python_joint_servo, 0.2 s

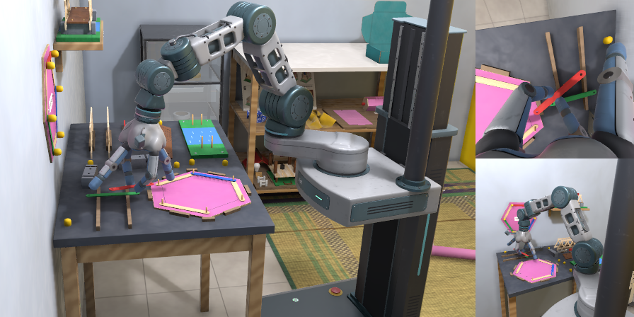R joints 34 -52 23 94 5 51 78, 648 24 838, 20 1 -98, 42 -90 8, 10, tips 0 -15 157, 116 0 145, 0 14 158, -111 0 148. Torso joints 461. Camera 903 1321 1442, -34 -86 -38, -93 35 4
arm.servo_j([0.600, -0.903, 0.408, 1.648, 0.083, 0.883, 1.361])
arm.gripper.move(0.010)
arm.move_thumb(0.000, -0.015, 0.157)
arm.move_index(0.116, 0.000, 0.145)
arm.move_middle(0.000, 0.014, 0.158)
arm.move_ring(-0.111, 0.000, 0.148)
torso.move(0.461)

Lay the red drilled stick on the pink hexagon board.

arm.servo_j([0.630, -0.945, 0.371, 1.707, 0.098, 0.845, 1.205])
arm.gripper.move(0.000)
arm.move_thumb(0.000, -0.013, 0.156)
arm.move_index(0.117, 0.000, 0.145)
arm.move_middle(0.000, 0.009, 0.155)
